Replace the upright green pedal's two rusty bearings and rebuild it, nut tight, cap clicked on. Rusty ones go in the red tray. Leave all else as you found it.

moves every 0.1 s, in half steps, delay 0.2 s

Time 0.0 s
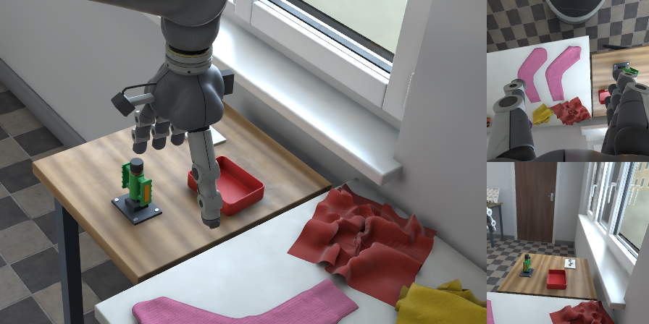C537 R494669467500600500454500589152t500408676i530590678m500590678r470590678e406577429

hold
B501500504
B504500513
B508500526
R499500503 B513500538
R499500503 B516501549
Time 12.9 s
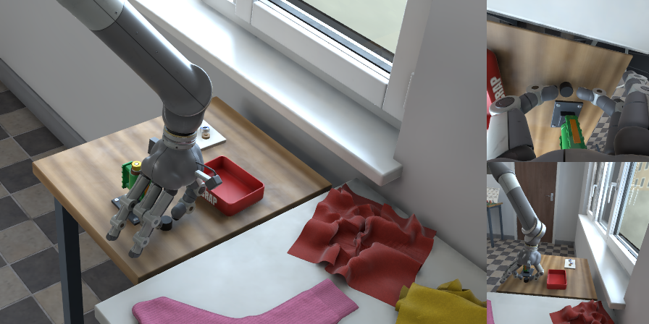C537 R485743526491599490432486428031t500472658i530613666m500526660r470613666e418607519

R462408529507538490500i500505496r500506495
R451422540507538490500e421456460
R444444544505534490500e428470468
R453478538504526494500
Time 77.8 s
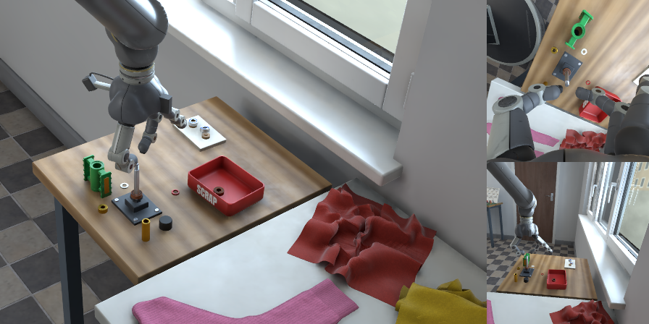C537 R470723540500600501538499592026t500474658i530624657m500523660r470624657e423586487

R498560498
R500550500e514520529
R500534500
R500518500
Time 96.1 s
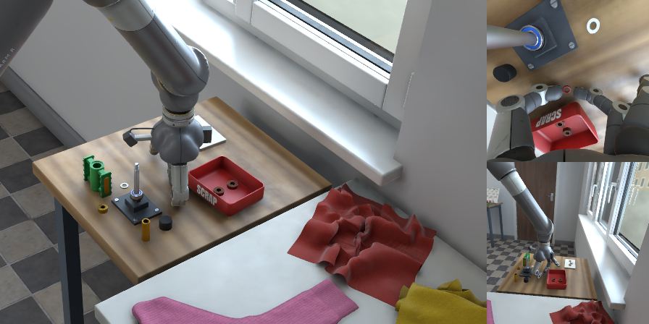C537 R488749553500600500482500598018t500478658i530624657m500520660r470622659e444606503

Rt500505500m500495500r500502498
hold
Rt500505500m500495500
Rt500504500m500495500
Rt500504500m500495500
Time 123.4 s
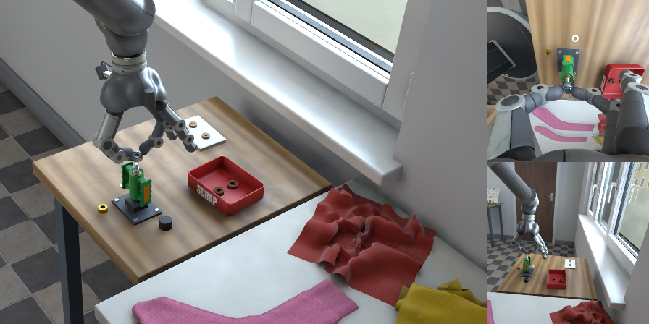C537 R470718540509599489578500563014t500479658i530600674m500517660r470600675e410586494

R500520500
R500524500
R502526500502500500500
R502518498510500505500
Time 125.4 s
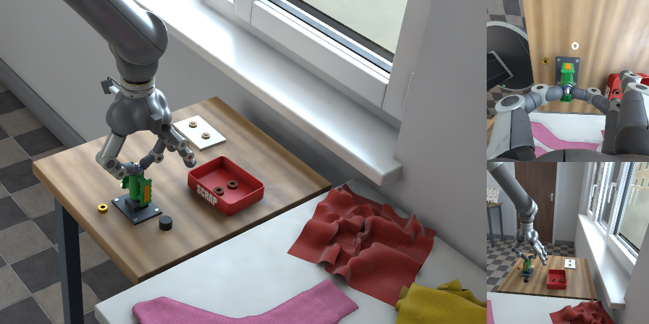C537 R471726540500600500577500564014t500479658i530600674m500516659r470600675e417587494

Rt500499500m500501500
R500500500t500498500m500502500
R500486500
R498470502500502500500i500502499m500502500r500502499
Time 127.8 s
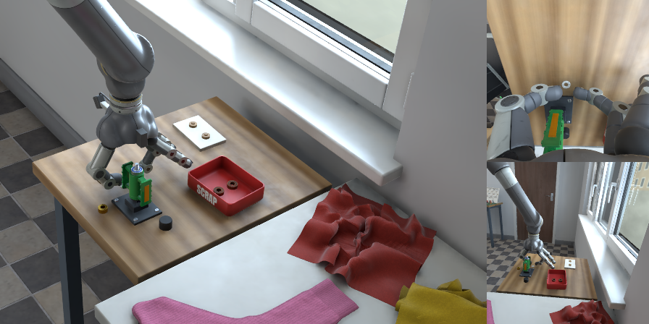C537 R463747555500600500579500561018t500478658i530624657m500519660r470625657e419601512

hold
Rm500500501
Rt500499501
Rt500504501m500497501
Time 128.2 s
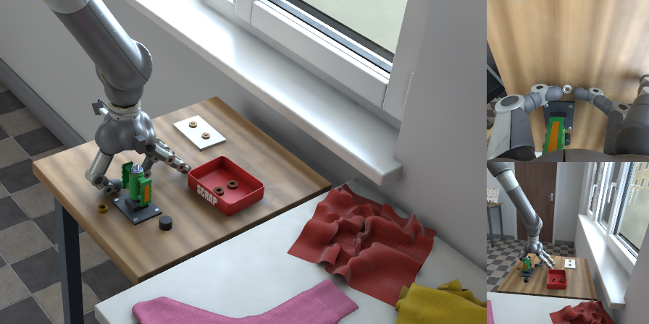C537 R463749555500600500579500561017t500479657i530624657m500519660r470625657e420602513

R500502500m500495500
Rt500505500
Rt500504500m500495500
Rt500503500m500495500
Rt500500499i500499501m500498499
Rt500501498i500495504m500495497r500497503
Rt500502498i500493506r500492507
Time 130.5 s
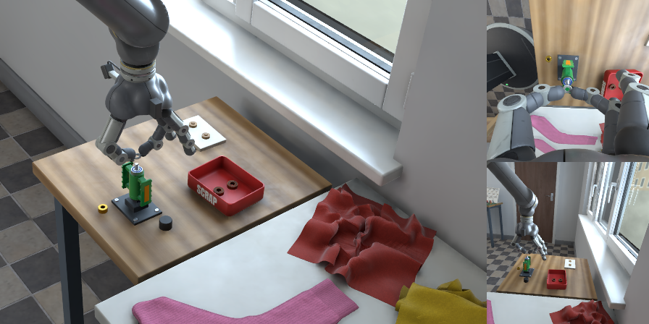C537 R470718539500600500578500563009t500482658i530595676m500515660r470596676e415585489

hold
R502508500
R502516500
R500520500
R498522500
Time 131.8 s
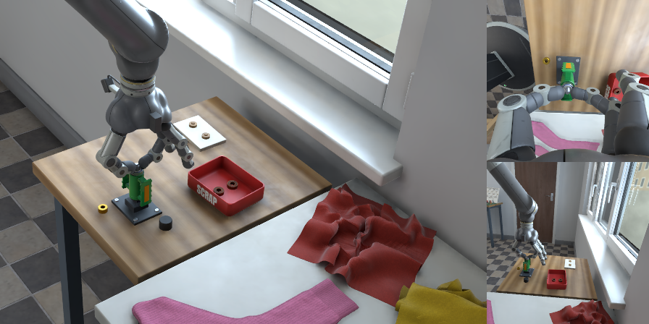C537 R470725539500600500577500563010t500482658i530595676m500515660r470595676e417587493

Rt500498500m500502500
R502498500t500497500m500503500
R500484500500502500500t500495500m500505500
R498468500500500498500i500514492m500505500r500514492
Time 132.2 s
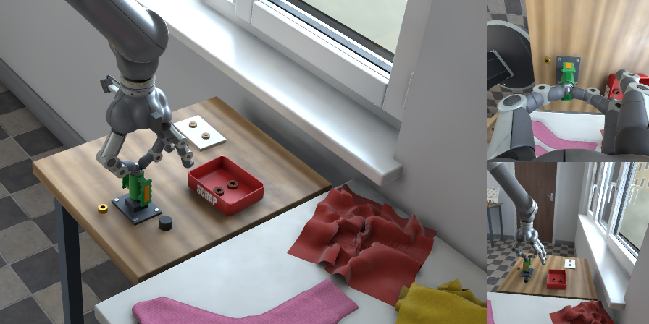C537 R470725539500600500576500565011t500481658i530595676m500515660r470595676e417587493

R484464497500480498500i500517491r500520488
R470472494500458500500i500517490r500522486
R461492491500444500500i500516489r500516489
R457512489500434500500i500513490r500511492
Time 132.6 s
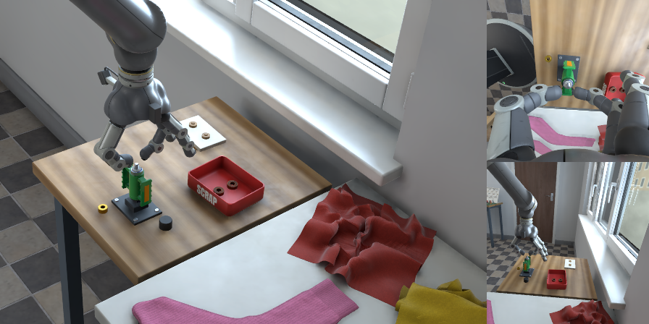C537 R468719539501600500569499572020t500477658i530608669m500520660r470610668e414583487

R461532491498420500500i500510492r500506495
R466548493498410502500r500503497
R474560494500404502500i500503498
R482564495500402500500r500503497
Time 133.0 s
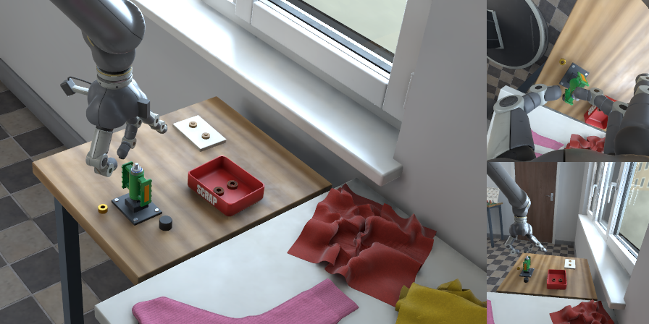C537 R459723537501600500520500598021t500477658i530623659m500521660r470622659e415583486

R490562497500412500500r500504496e530522528
R494556500500428500500
R496542500500452500500i500502498
R500526498502474500500
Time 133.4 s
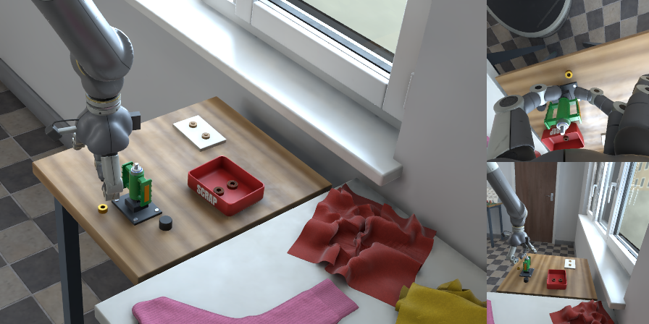C537 R456737536500600500453500588021t500477658i530623659m500521660r470622660e422588491

R500510500502488500500
hold
hold
R500500498500502500500
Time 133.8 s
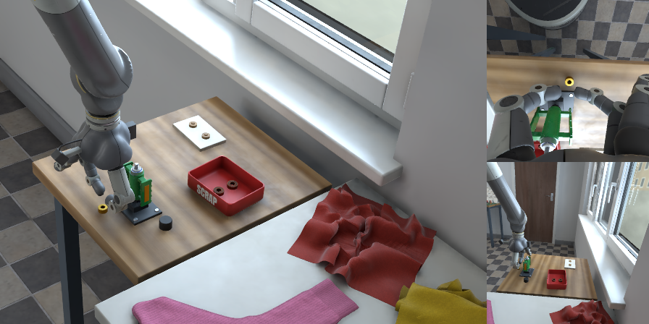C537 R456742536500600500437500578021t500477658i530623659m500521660r470622660e425589493

hold
R500500500
hold
hold
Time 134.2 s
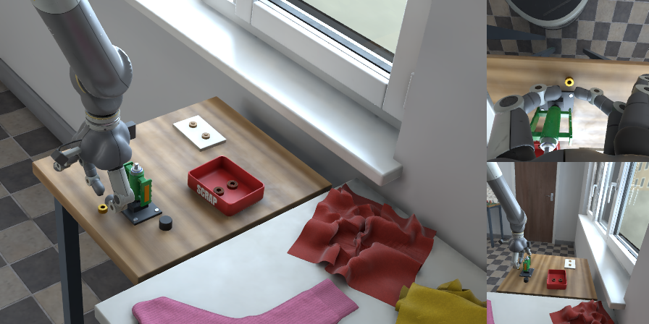C537 R456742536500600500437500578021t500477658i530623659m500521660r470622660e425589493

R496510500
R490522499
R492526499
R498524500
R500514500
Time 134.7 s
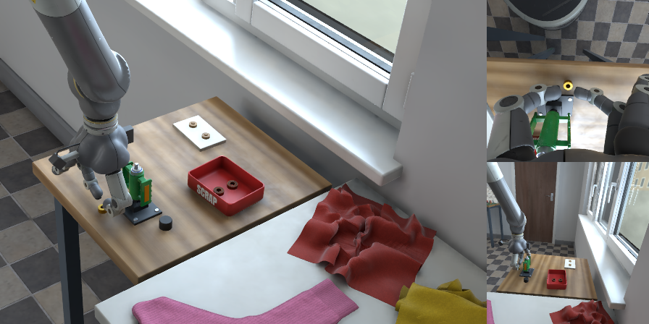C537 R454745536500600500438500578021t500477658i530623659m500521660r470622660e426591495

hold
hold
hold
Rt500504500i500502498m500496500r500503497
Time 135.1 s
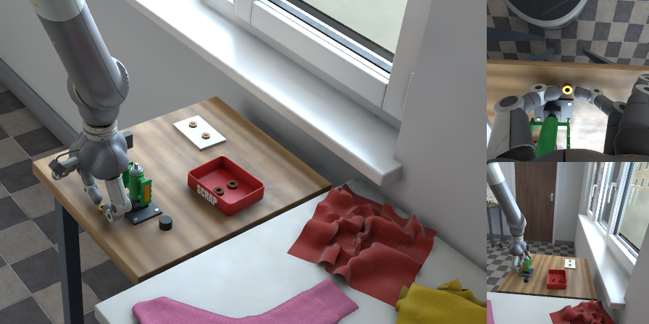C537 R454747536500600500438500578021t500477658i530623659m500521660r470622660e426592496

Rt500505500m500495500
hold
Rt500504500m500495500
Rt500503500m500495500
Rt500503500m500495500
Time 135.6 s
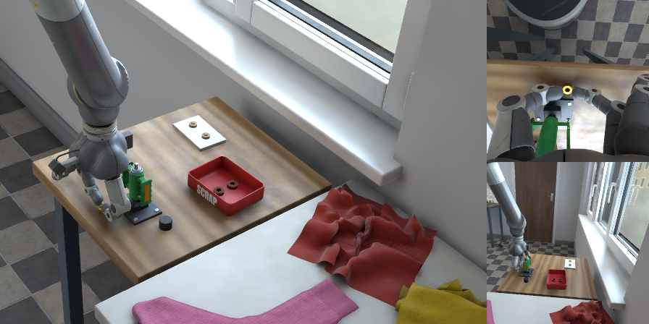C537 R454747536500600500438500578012t500481658i530622659m500516660r470621660e426592496

Rt500500499i500502498m500497498r500503497
Rt500503498i500499501m500494496r500499500
R500498500t500505496i500494505m500491494r500496504
R502484500500494500500i500492507r500494505
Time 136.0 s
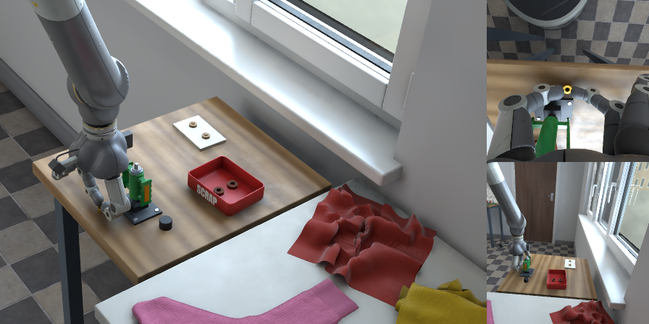C537 R454747536500600500438500578010t500481658i530622660m500515661r470620661e426592496

R504466500500486500500t500507496i500491507m500490495r500494504
R512438503500466500500i500492506r500494504
R518416503500446500500r500494504
R524404504500430500500i500497502r500493505
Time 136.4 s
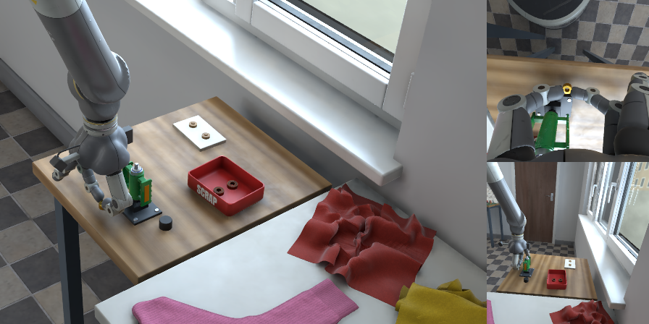C537 R455742536500600500431500572010t500481658i530612667m500515660r470612667e425588490

R526402504498420500500r500493504
R528406506498418500500r500496503
R528410506498418500500r500499500
R532418506500424502500i500499501r500499500
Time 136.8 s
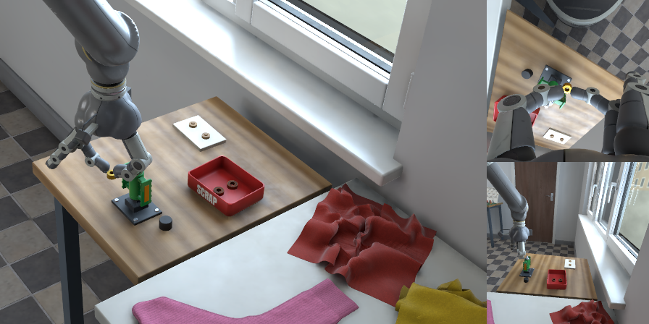C537 R460721537500600500403500526010t500481658i530608670m500514660r470604672e421581477

R533428509500432502500r500502499
R531468508500442500500
R526518506498450500500
R518550505498456500500
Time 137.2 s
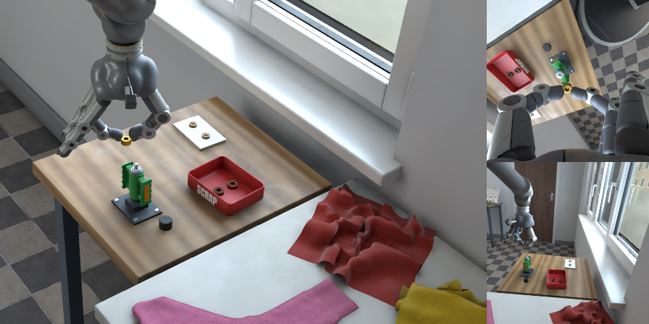C537 R467704539500600501404500471010t500481658i530607671m500514660r470601674e420580472

R510558503500464500500
R502546498502474500500e531512508
R500526500502484498500e524508498
R500512500
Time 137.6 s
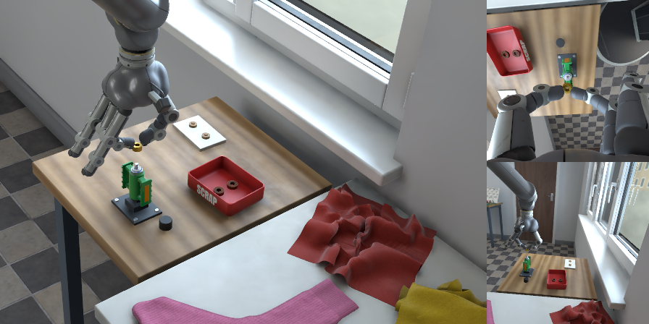C537 R470714539500600500418499443010t500481658i530606672m500514660r470606672e428583476

R498504500500498500500
hold
hold
hold
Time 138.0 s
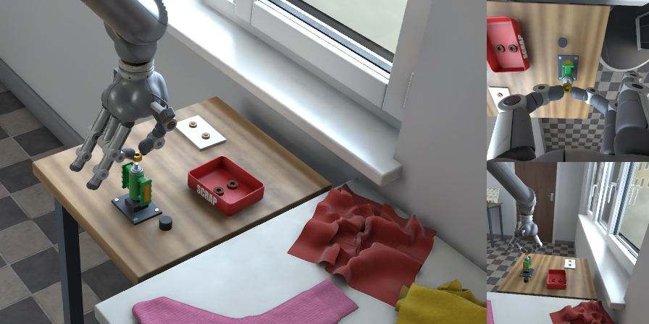C537 R470717539500600500422500438010t500481658i530606672m500514660r470606672e430584475

R500506500
R500514500
R500518500
R500516500
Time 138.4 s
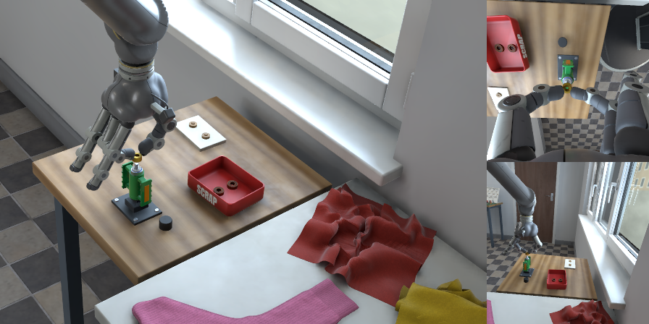C537 R470718539500600500421500438010t500481658i530606672m500514660r470606672e431584476

R500514500
R500514500e512504501
Rt500504498i500502498m500491496e510504499
R504504502
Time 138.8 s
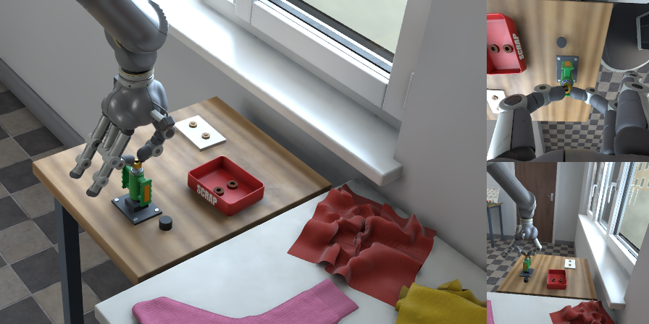C537 R469722539500600500421500438003t500486655i530606672m500513659r470606672e433585477

hold
hold
R506504504500546500500t500503499i500506496m500488494
R506504504500594500500t500504498m500486493
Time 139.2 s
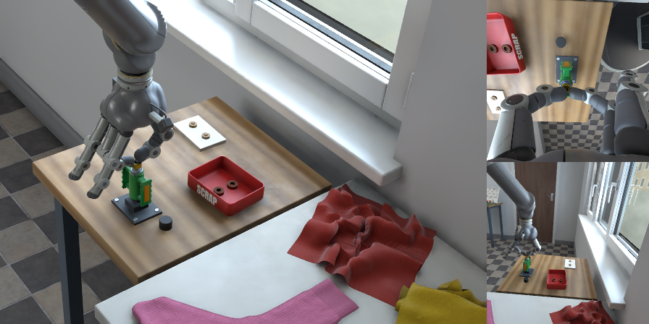C537 R469722539500600500421500438002t500487655i530602674m500512658r470606672e433585477

R506502504500610500500i500506496
R508502503500610500500t500503499
R510502503500610498500t500503500m500487494
R512502501500610498500m500486494
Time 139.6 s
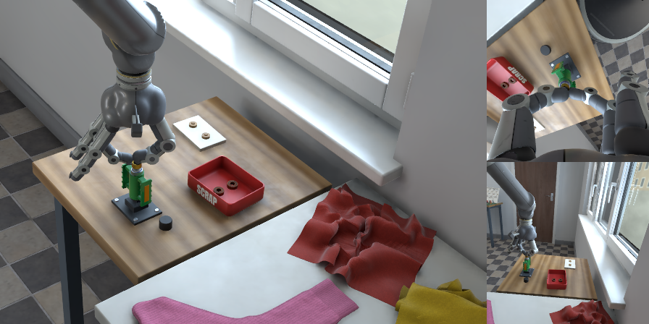C537 R469722539499600500400499509000t500490653i530603673m500510658r470606672e429585480

R512502499500610500500
R510502497500610500500t500503499
R510502495500610500500
R509502493500610500500m500486493
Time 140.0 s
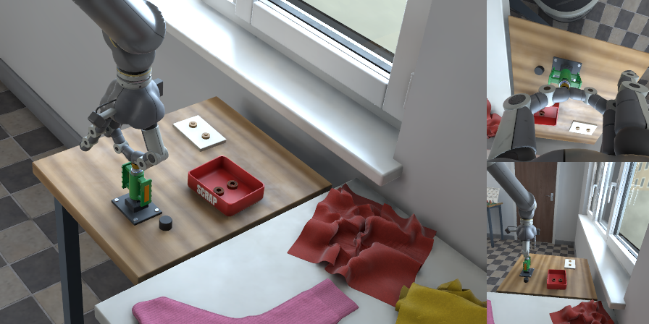C537 R469722541500600500440500580000t500491654i530603673m500510658r470606672e425585483

R507502491500610500500t500503499m500485493
R505504490500584502500
R503504490500540502500
Rm500485492
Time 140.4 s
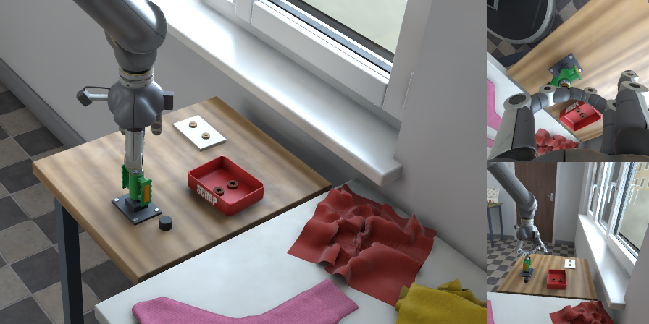C537 R470722541500600501510499599000t500492654i530603673m500510659r470606672e422585486

hold
R500500498500500500500t500501500i500501499m500488495r500499501
Rt500497502i500498501m500494498r500496503
Rt500495502i500504497m500498499r500501499
R500500496i500511493r500506496
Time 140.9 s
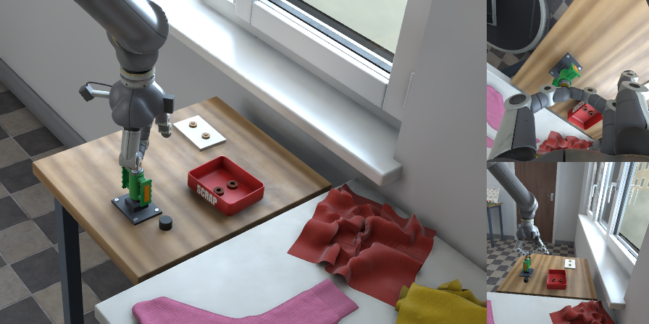C537 R470722541500600501515499599000t500491655i530601675m500509659r470605672e422585486

Ri500515491m500498499r500510493
Ri500511493r500508495
R500498498t500497501i500505496m500500499r500505496
R500494498500498500500t500493502i500508494m500505500r500512491
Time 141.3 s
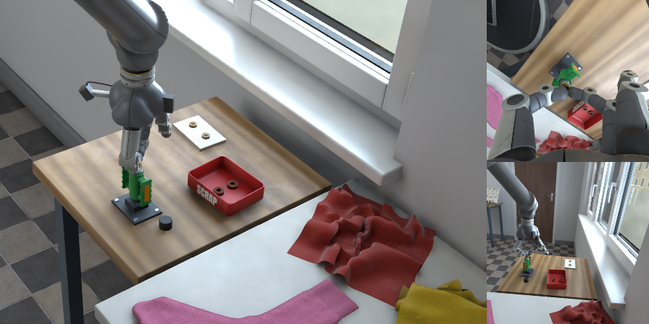C537 R470721541500600501515499599000t500488656i530608670m500510660r470608670e422585486

R500492498500496500500t500490502i500510492m500510500r500509493
R500490500500494500500i500512491m500510501r500510492
R500494500498462500500i500509492r500508493
R498498498498422500500
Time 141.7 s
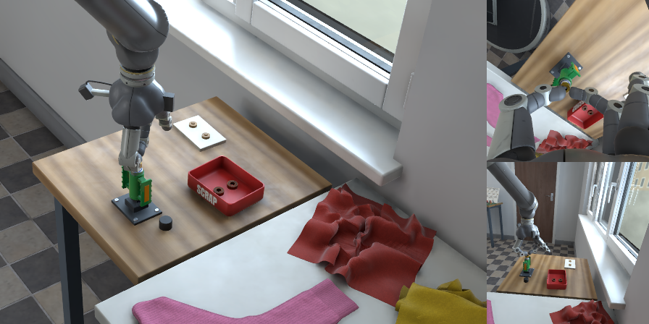C537 R470720541500600501513499599012t500481657i530617663m500516660r470618663e422585485

R500500496500402500500
R500500494500398500500t500499500
R498500494500398500500
R498500496500400500500
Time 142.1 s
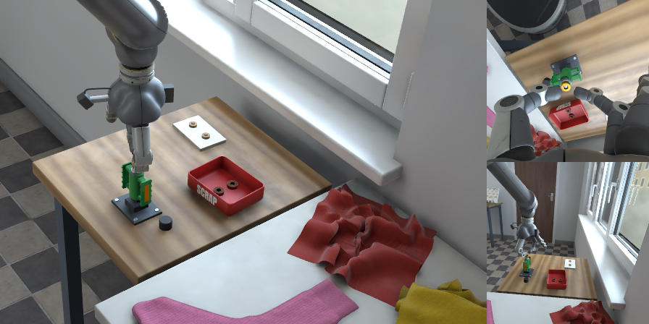C537 R470720540500600500455500589020t500478658i530624657m500521660r470625657e424584482

R498500496500400500500
R500500498500398500500
R500500498500398500500
R500500500500398500500
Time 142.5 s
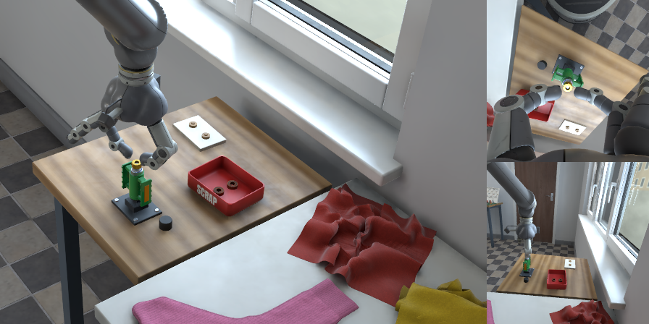C537 R470720539500600500405500532020t500477658i530624657m500521660r470625657e428584479

R500500500500398500500
R500500498500402500500
R500506498500434500500
R500514500500474500500
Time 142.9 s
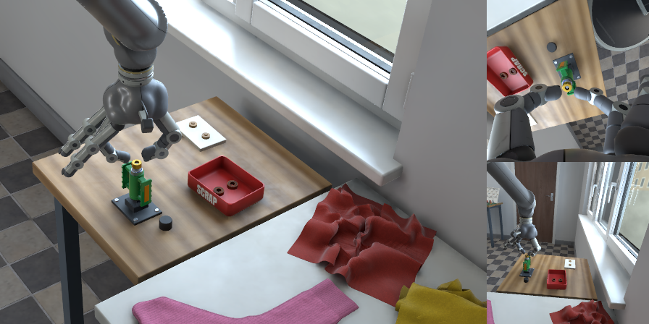C537 R470720539500600500410500456020t500477658i530624657m500521660r470625657e431585476

R500512502
hold
hold
hold
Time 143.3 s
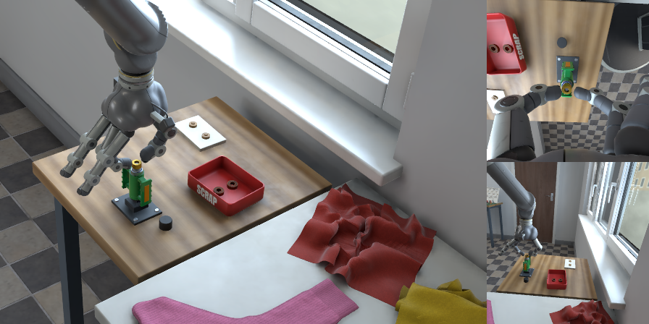C537 R470722539500600500422500438020t500477658i530624657m500521660r470625657e433585476

hold
Rt500505500m500495500
hold
Rm500495499
Rt500504500m500495499
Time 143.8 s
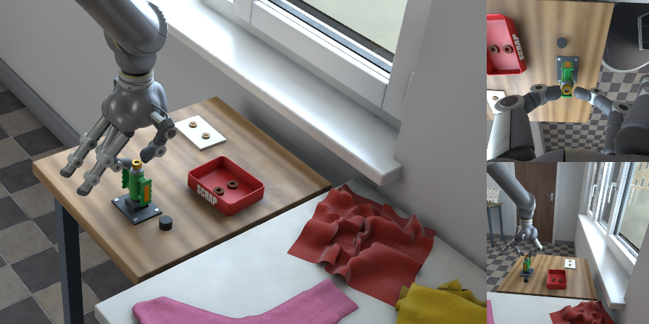C537 R470722539500600500421500438016t500479658i530624657m500519660r470625657e433585476

Rt500498500m500495500
Rt500498500m500499500
Rt500502498i500499502m500496497r500498502
Rt500507496i500495505m500491494r500494505
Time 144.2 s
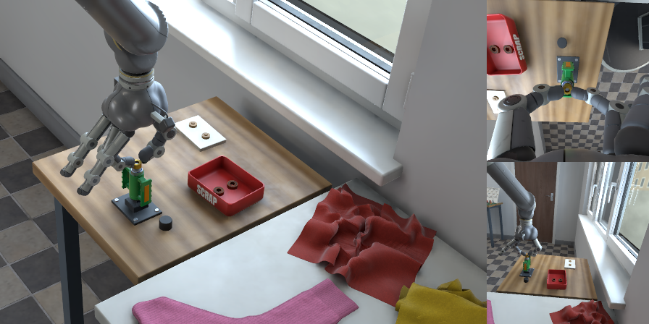C537 R470722539500600500421500438011t500480658i530624657m500514660r470625657e433585476

Rt500510495i500493506m500486492r500493506
Ri500493506r500493506
R500500500500518500500t500510495i500492506m500485492r500492506
R500500502500558500500i500492506r500492506
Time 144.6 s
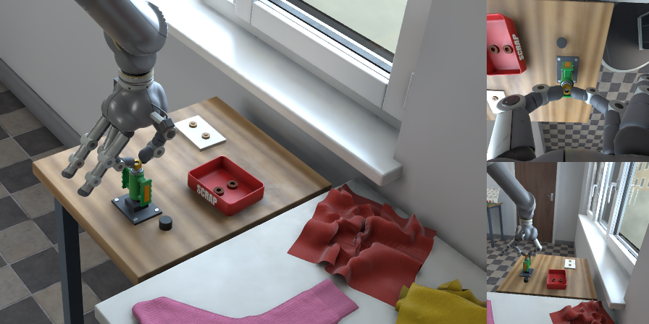C537 R470722539500600500421500438010t500481658i530619662m500514660r470619662e433585476

R500500502500590500500i500492506r500492506
R500500502500602500500i500492505m500484491r500492505
R502500502500604500500i500492505
R502500502500604500500
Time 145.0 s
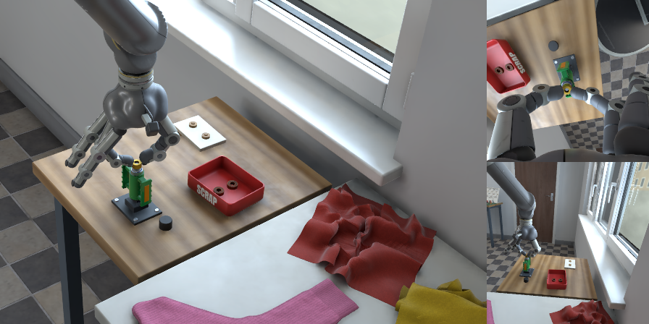C537 R470722539500600500401500483010t500481658i530611668m500514660r470611668e430585479

R502500502500606500500i500494504r500495502
R502500502500608500500i500495503r500494503
R504500500500608500500i500497502r500494503
R504500500500608500500r500494503
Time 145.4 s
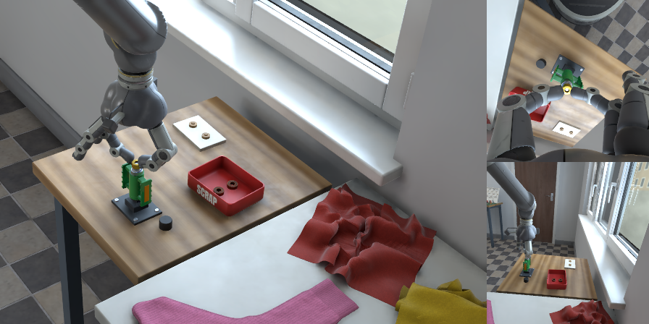C537 R470722539500600500420500560010t500481658i530603673m500514660r470603672e426585482

R504500500500608500500
R504502498500608500500i500501499r500496502
R504502498500608500500
R504502498500608500500e476502520
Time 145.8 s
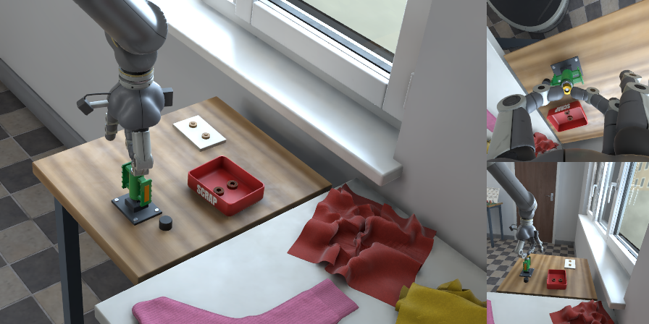C537 R470722540500600500490500600010t500481658i530601674m500515660r470597675e423585485

R504502496500608500500i500498501r500499500
R502502496500608500500
R502502496500608500500
R502502496498608500500
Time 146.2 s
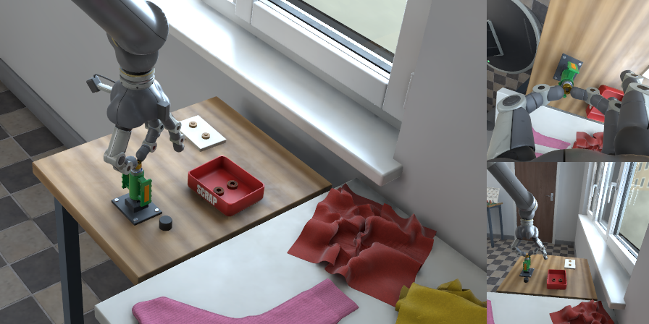C537 R470722540500600500567500574010t500481658i530601674m500514660r470595676e418586489

R502502496498608500500
R500502494500610500500
R500502496500610500500
R498502496498612500500
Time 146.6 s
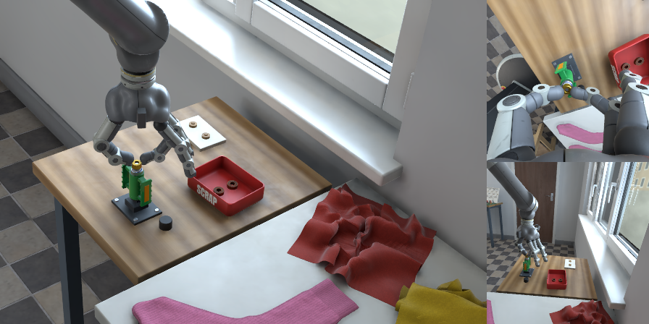C537 R471722540500600500600500500010t500481658i530600675m500514660r470595676e414587493

R498502496498614500500
R498502496500614500500
R498502496500612498500
R498502498498612500500
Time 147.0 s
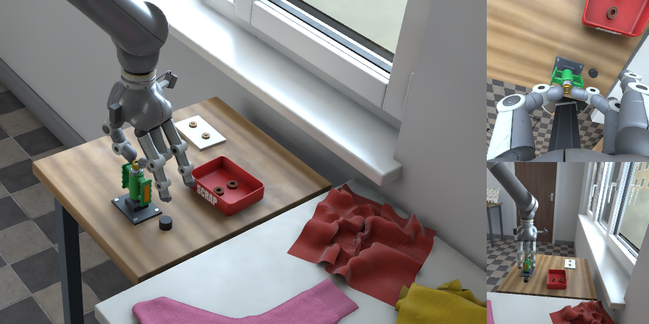C537 R471722539499600500565500424010t500481658i530600675m500514660r470595676e408588498

R498502498498614500500
R498502500500614500500
R498502500500612500500
R498502500498612500500
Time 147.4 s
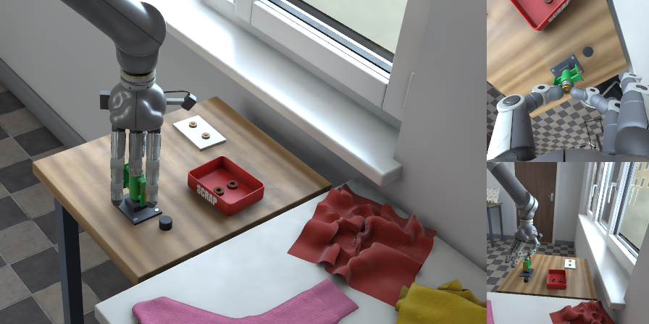C537 R470722539500600500483500401010t500481658i530600675m500514660r470595676e400592505

R498502502498612500500
R500502502500600500500
R500502502500556500500
hold
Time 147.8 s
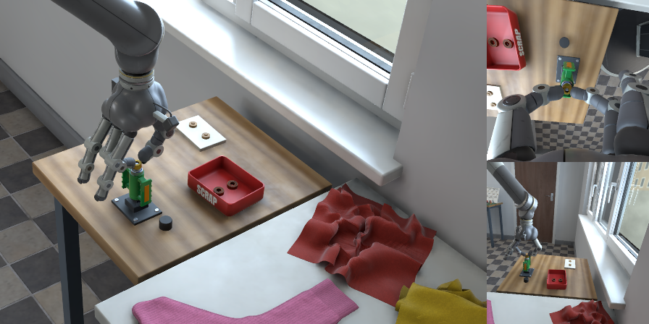C537 R470722539500600500415500448010t500481658i530600675m500514660r470595676e391599514

hold
Rt500509495i500499500m500486492
R500502500500496500500t500504498m500493497
Rt500499500i500501500m500501500
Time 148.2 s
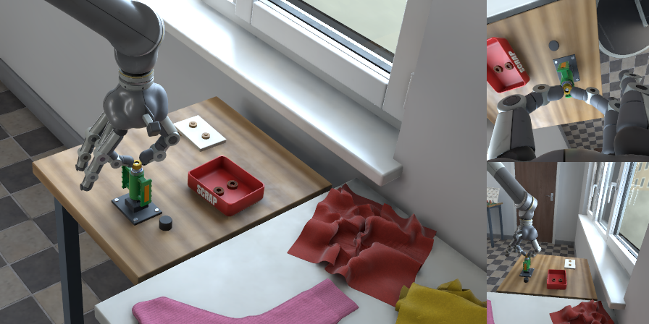C537 R470722539500600500407500462010t500481658i530599675m500514660r470595676e390600515

R500502500500490500500t500498500i500501500m500502500
R502502500500450500500t500497500m500504500
R502500498500408500500t500497500
R502498498500390500500i500503498m500503500r500504498
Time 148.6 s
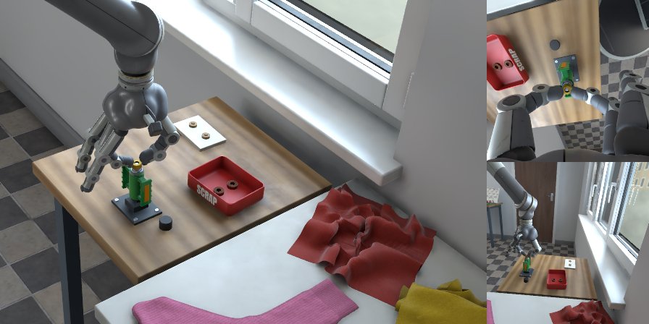C537 R470722539500600500415500447013t500480658i530600675m500516660r470595676e392598513

R500498500500388500500t500499500i500513492r500515492
R500500502500388500500t500501500i500514491r500520489
R502500500500388500500i500514490r500520488
R502500500500388500500i500512491r500515489
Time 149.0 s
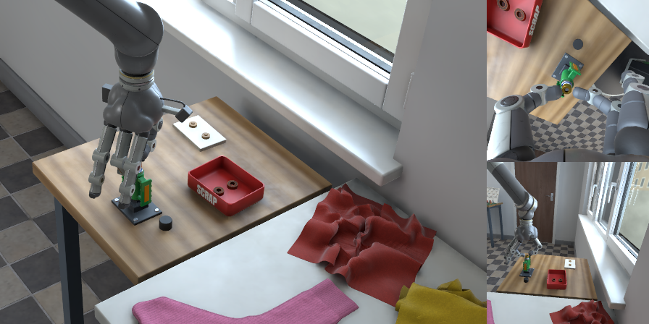C537 R470722539500600500485500401017t500478658i530609669m500519660r470607670e401592504

R500498500500386500500i500511491r500510492
R500498500500386500500r500507494
R500500500500388502500i500504496
R502500500500388502500
